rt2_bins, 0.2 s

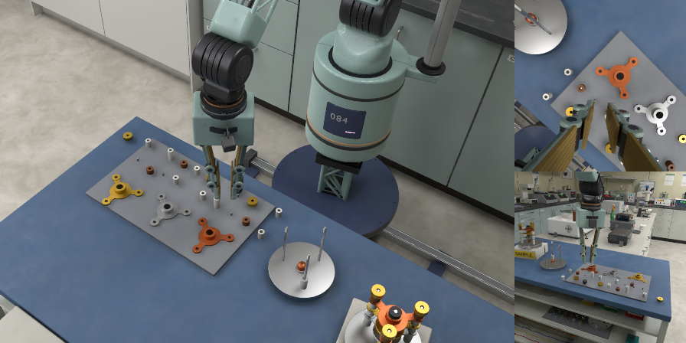R 749 -155 965, 0 1 -100, 36 -93 -1, 23. Base. Camera 1555 172 1939, -65 -21 -73, -34 94 4

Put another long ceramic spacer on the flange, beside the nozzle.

0 119 113 114 128 128 128 222 128 128 128
